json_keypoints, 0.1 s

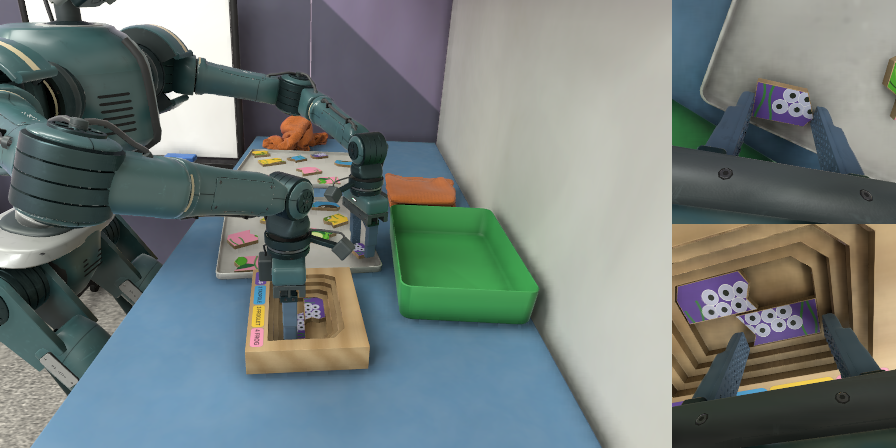R 443 -173 34, 1 1 -100, 24 -97 -1, 68. L 529 115 29, 0 0 -100, -56 83 0, 53. Base. Camera 601 -810 498, -13 90 -42, 99 15 3
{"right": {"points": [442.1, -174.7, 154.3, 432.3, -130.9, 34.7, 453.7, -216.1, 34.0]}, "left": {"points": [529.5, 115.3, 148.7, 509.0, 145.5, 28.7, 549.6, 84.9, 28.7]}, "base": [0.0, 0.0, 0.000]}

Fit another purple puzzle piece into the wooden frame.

{"right": {"points": [442.2, -179.7, 168.3, 434.7, -135.4, 48.7, 451.7, -221.7, 48.0]}, "left": {"points": [521.6, 97.4, 169.7, 498.8, 119.1, 49.7, 544.0, 75.2, 49.7]}, "base": [-0.1, 0.0, 0.000]}
